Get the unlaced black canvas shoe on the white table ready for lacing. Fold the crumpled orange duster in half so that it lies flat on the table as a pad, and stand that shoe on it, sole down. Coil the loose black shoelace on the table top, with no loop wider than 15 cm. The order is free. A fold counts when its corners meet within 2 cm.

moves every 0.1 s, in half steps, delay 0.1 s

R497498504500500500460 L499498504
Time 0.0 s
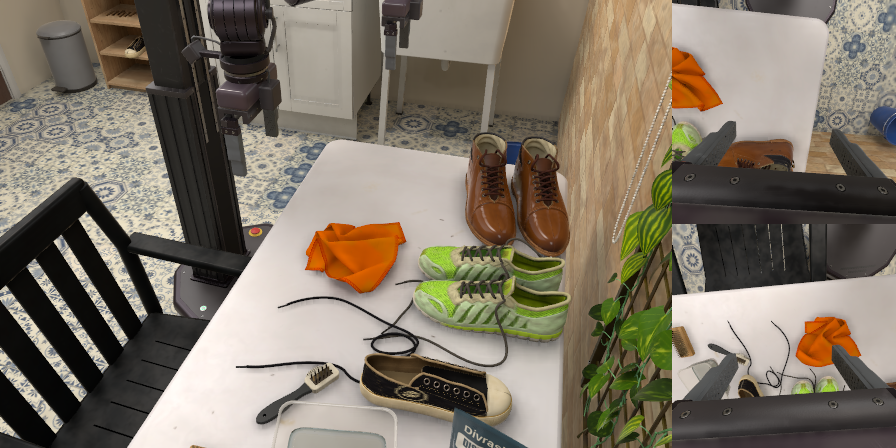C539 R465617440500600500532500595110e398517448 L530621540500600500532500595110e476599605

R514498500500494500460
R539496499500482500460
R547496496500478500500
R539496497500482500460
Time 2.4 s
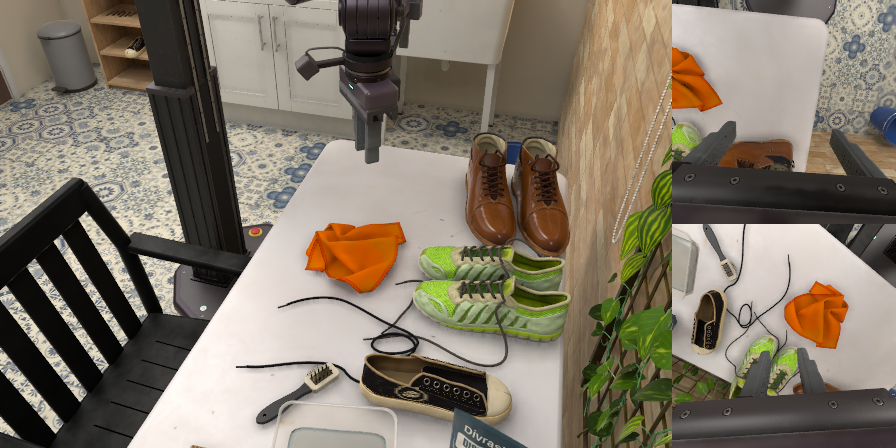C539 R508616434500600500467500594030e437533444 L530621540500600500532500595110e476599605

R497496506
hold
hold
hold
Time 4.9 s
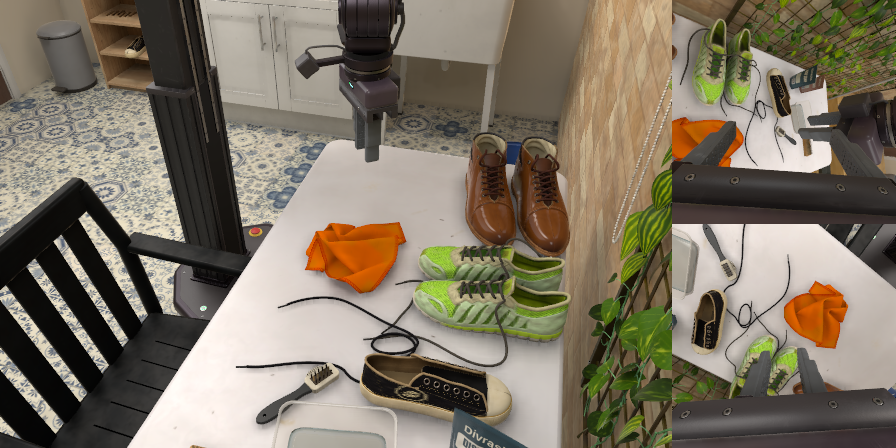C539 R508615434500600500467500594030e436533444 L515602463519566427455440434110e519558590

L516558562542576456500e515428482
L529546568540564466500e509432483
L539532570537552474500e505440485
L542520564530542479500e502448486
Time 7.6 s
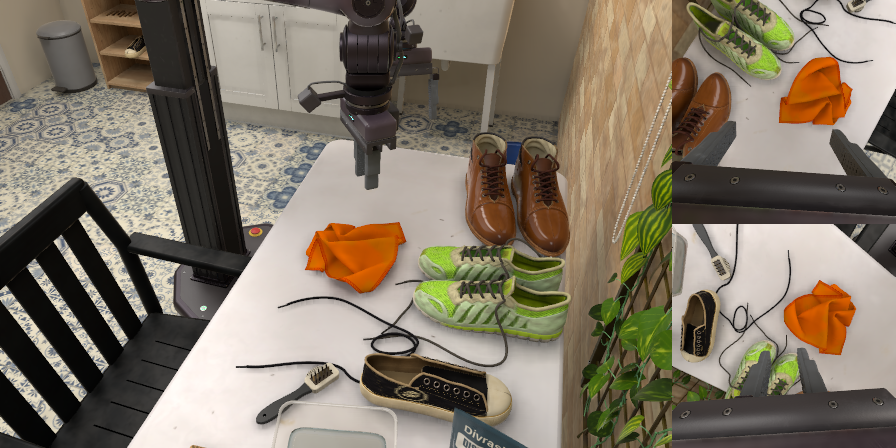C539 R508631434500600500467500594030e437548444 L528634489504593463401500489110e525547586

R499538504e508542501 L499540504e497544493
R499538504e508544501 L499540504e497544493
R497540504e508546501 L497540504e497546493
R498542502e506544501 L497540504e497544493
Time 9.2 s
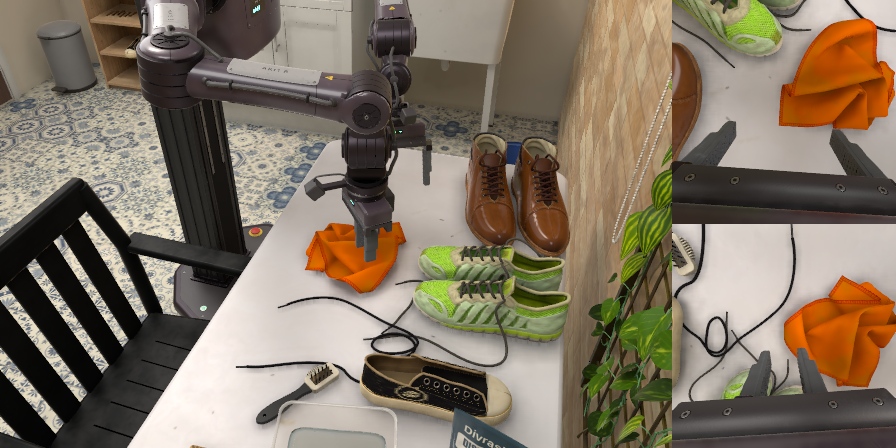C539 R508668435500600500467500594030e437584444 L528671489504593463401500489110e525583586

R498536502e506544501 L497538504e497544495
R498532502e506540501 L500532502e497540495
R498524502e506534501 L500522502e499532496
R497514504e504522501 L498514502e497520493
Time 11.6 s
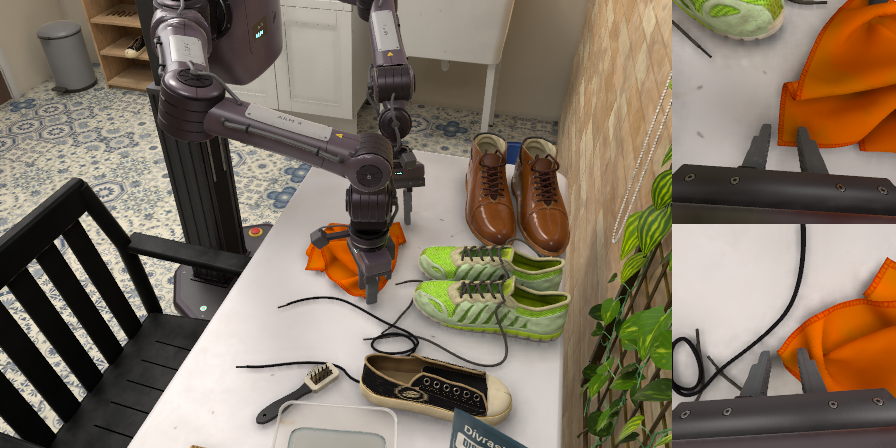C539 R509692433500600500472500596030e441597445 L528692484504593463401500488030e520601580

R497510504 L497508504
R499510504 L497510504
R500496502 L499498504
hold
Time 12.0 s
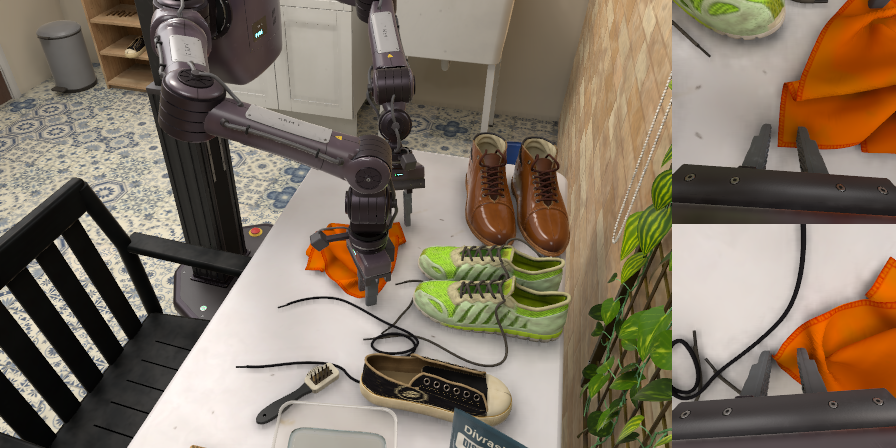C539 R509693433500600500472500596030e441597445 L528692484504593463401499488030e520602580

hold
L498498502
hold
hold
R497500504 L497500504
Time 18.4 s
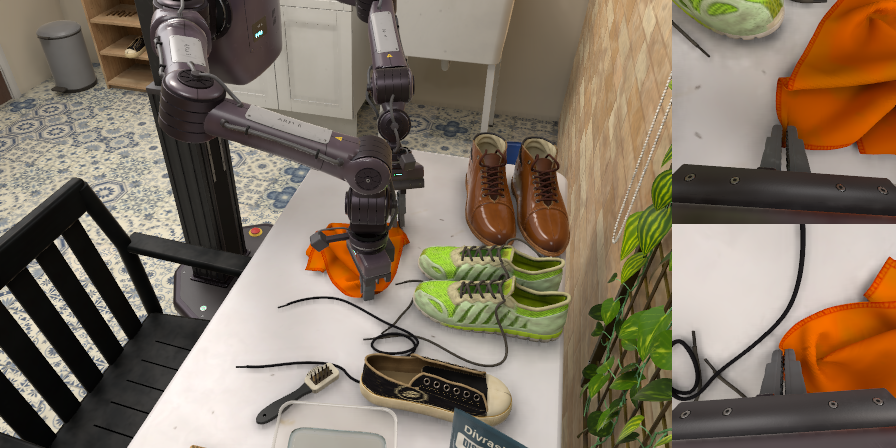C539 R509693433500600501472500596002e441598445 L528692484504593462401500488005e520602580

R508416514e500460498 L508416524
R507398519 L509398528
R509392520498498500500e507436505 L511392530502502500500
R511394520500496500500e515426509 L513394531504506501500
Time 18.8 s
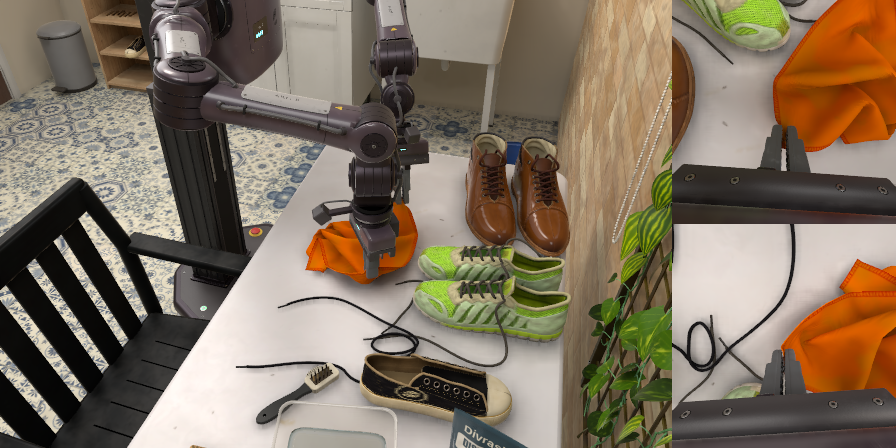C539 R511674436500600500472500596002e440587445 L531673489505593463401501488005e526589588

R515394521500492500500e516428513 L517394533506508499500
R514396523500488502500e519424519 L518396540511512498500
R516394527500484500500e522418526 L519398544515518496500
R517394529500480500500e523416532 L521400546517522497500e478422498
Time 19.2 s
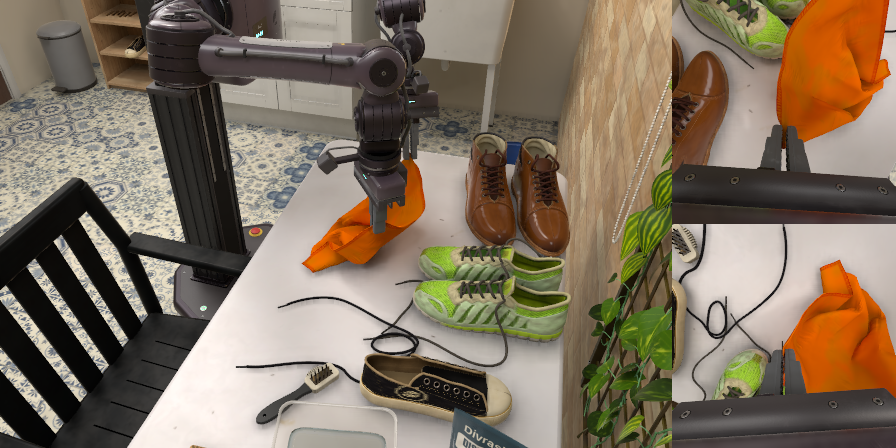C539 R514652440500600500465500594002e442570448 L535650496503595468400502496005e526575593

R519398532500474500500e525418541 L522402550521526497500e463406492
R523400534498470500500e528420547 L523406553523528498500e446400483
R523402534498470500500e530426552 L525408553522530500500e433406474
R521408534500472500500e529434554 L525412553520528499500e430424468
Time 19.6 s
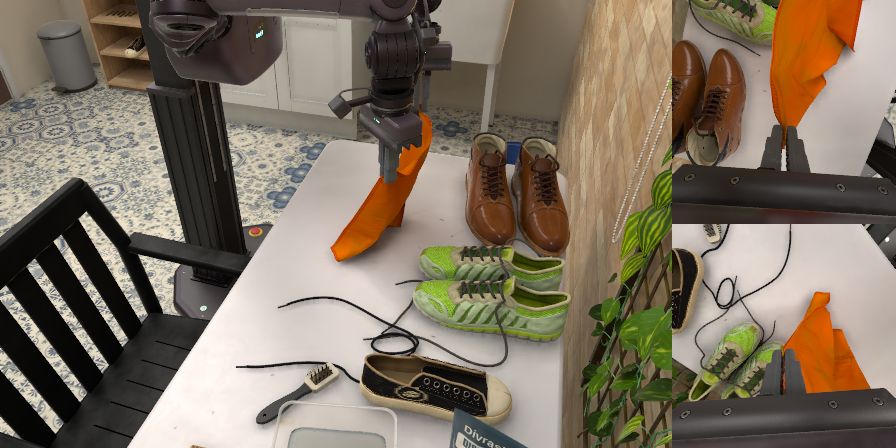C539 R518632446500600500450501586002e444556455 L539632505501598480401503514005e519558592

R516428527500476500500e526450547 L519428542516524501500e441454466
R511450520500482500500e522466536 L511450530512516502500e455474468
R506474511 L505474517506508501500
hold
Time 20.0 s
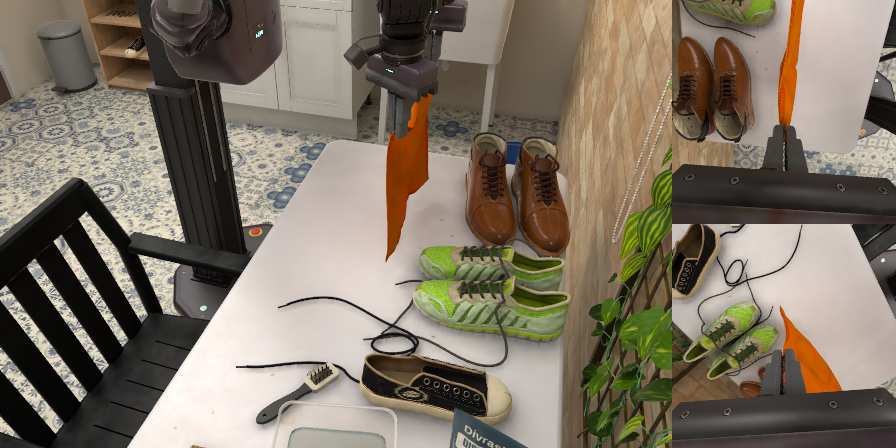C539 R522615452501600500434501575002e448544465 L544615514498600493405500532002e506545587

hold
L497502504502500500500
hold
hold
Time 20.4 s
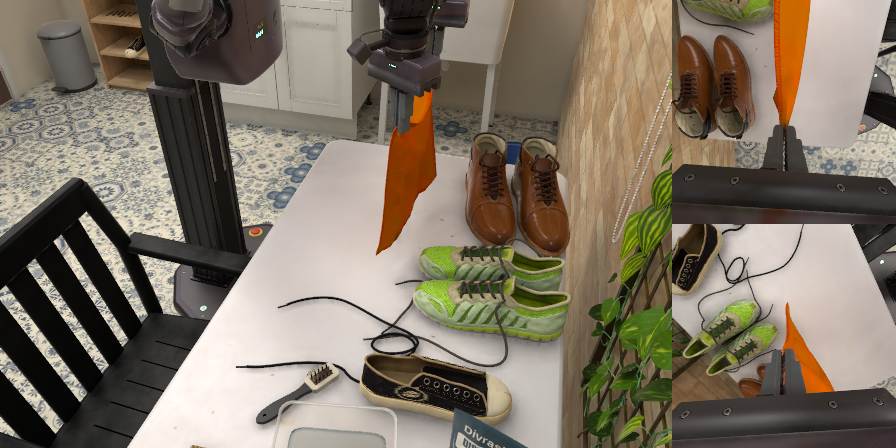C539 R523615452500600500434500575002e448544465 L544615515497600494405500533002e506545587

hold
hold
hold
L497502506
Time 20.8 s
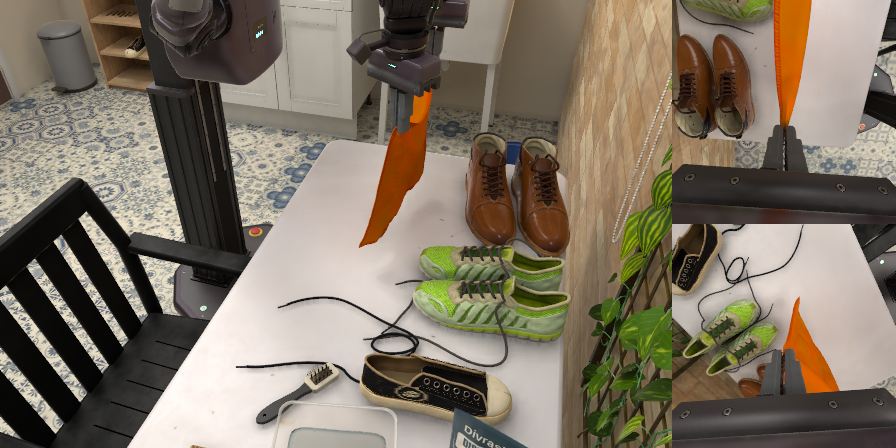C539 R523615452501600500434500575002e448544465 L544615515498600494405500533002e506545586

hold
hold
hold
hold
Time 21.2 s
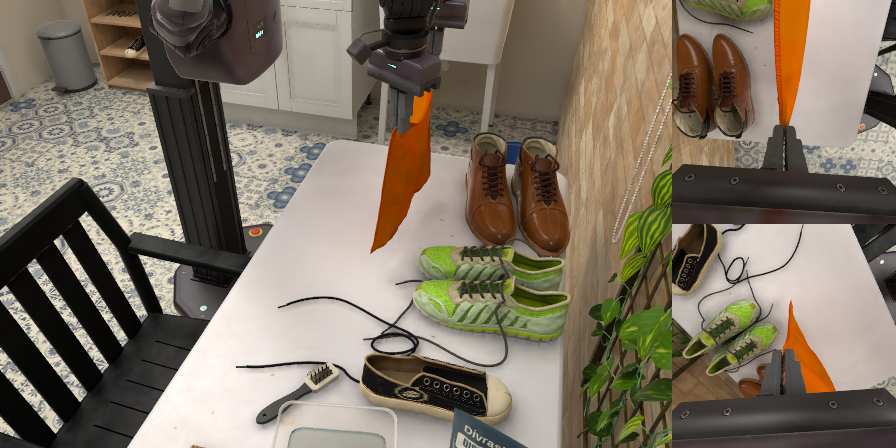C539 R523615452500600500434500575002e448544465 L544616515498600494405500533002e506545587

hold
hold
hold
hold
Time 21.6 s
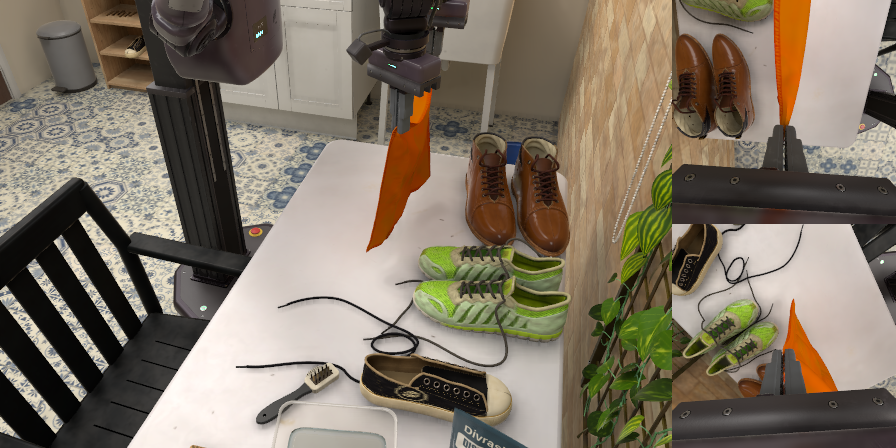C539 R523615452500600500434500575002e448544465 L544616515498600494405499533002e506545587

hold
hold
hold
hold
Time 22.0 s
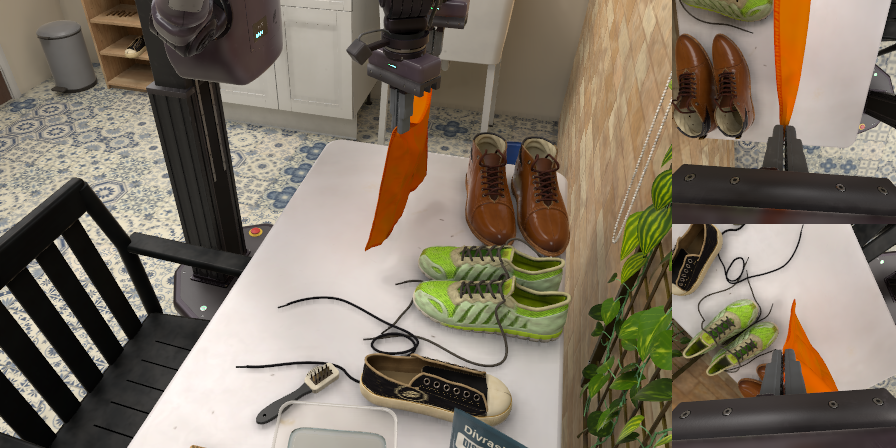C539 R523615452500600500434500575002e448544465 L544616515498600494405499533002e506545587

hold
hold
hold
hold
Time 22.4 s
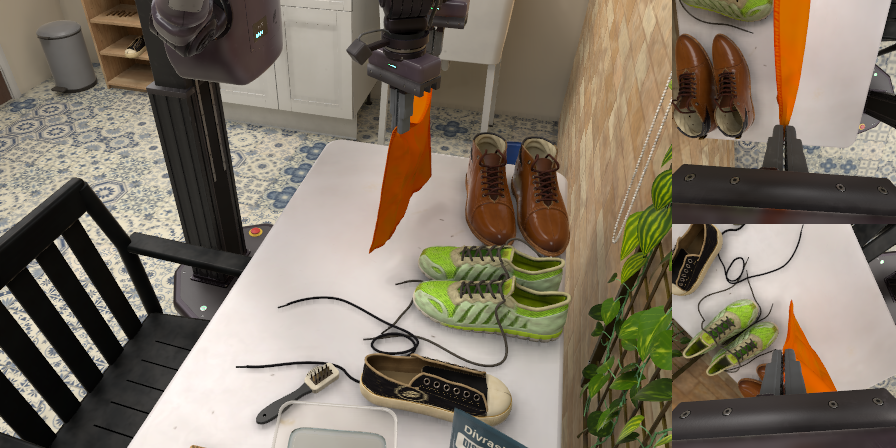C539 R523615452500600500434500575002e448544465 L544616515498600494405499533002e506545587

hold
hold
hold
hold
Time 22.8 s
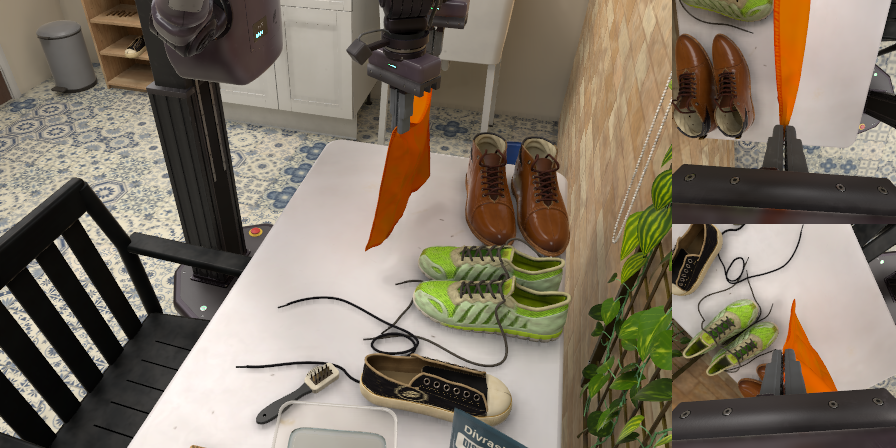C539 R523615452500600500434500575002e448544465 L544616515498600494405499533002e506545587

hold
hold
hold
hold
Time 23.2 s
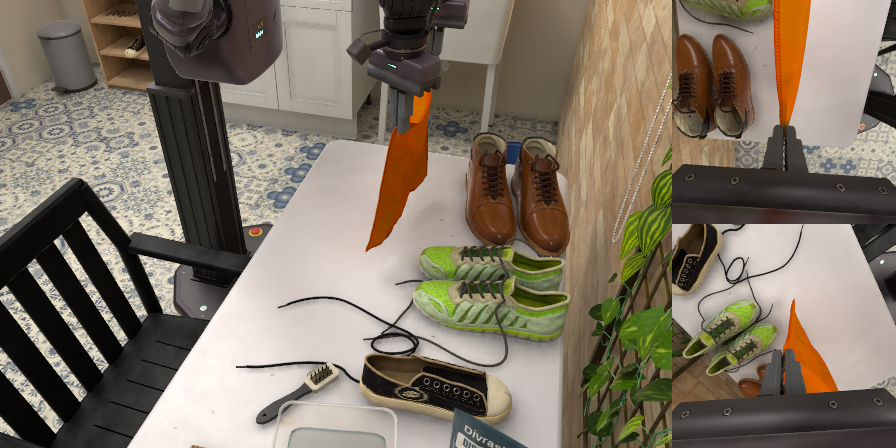C539 R523615452500600500434500575002e448544465 L544616515498600494405499533002e506545587

hold
hold
hold
hold
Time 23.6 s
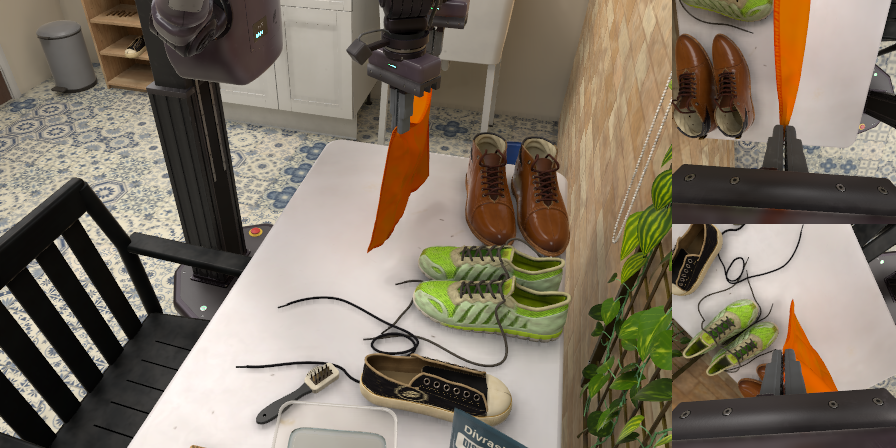C539 R523615452500600500434500575002e448544465 L544616515498600494405499533002e506545587

hold
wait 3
Re510498502 Le503500496
Re509492497 L497500504e508496499
R497500504e507490493 Le513492498
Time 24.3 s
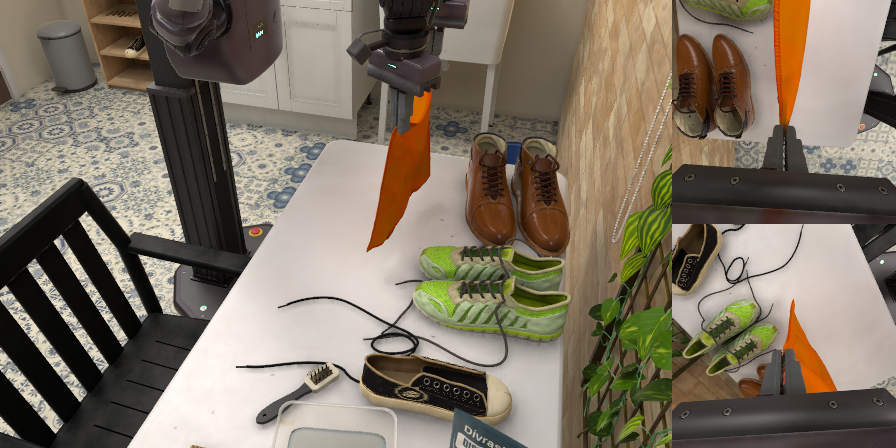C539 R523615452500600500434500575002e448543465 L544616515498600494405500533002e507544587

Re508488491 Le513490498
Re508484491 Le514488498
R498500502e508480491 Le516484499
Re508480489 L499500504e516480501
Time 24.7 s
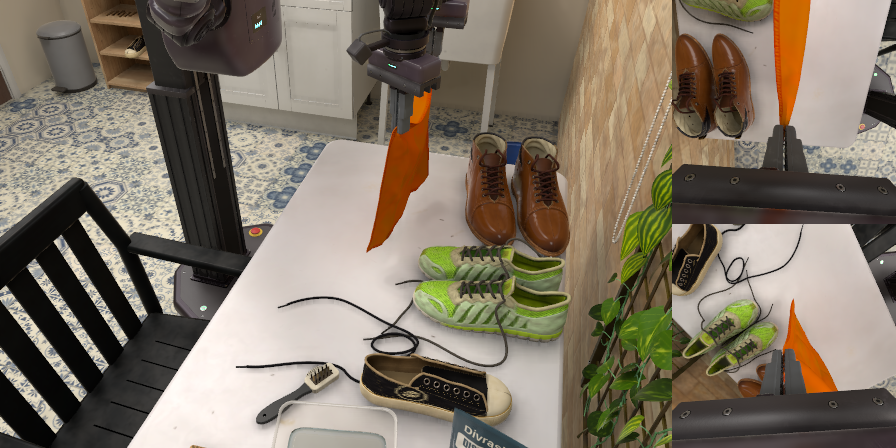C539 R523615452500600500434500575002e448540463 L544616515498600494405499533002e509541588

Re510480490 Le516480499
Re510478491 Le515480496
Re510478491 Le515482496
R497498504e512478492 Le515484496
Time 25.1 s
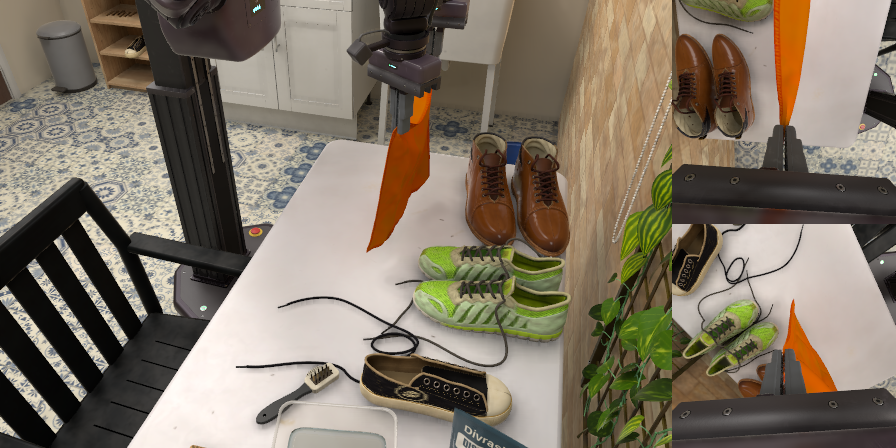C539 R523615452500600500434500575002e448533460 L544616515497600494405499533002e513535589

Re511480494 Le513486494
Re511482496 L497498504e509486495
Re511484496 Le507488495
Re511488498 Le507492493
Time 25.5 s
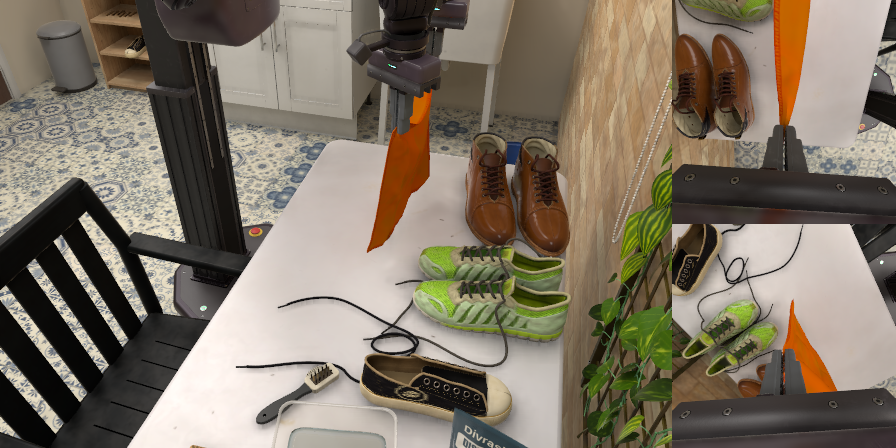C539 R523615452500600500434500576002e449530458 L544616515497600494405499533002e516532589

R497496504e510492500 L497498504e503494494
Re510494502 Le501496494
hold
hold
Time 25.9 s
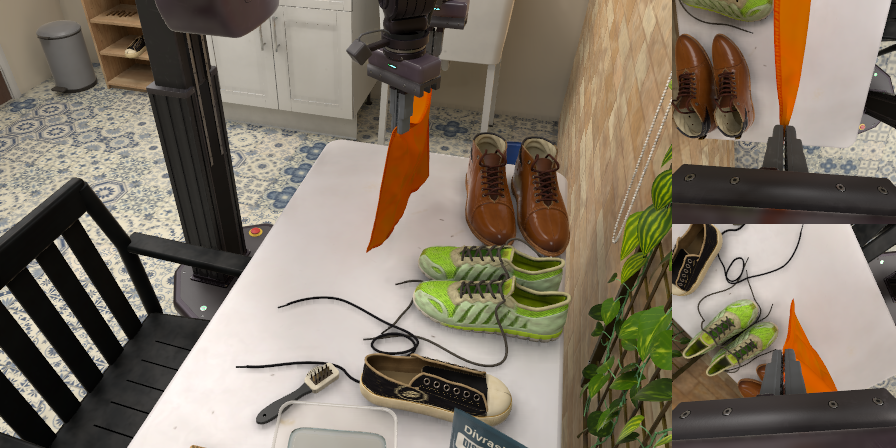C539 R523615452500600500434500575002e449527457 L544616515498600494405500533002e517529589

hold
hold
R497500504 L497502504
R489524504e504526487 L486522508502500498500
R477548506e496540477 L472542511507500495500
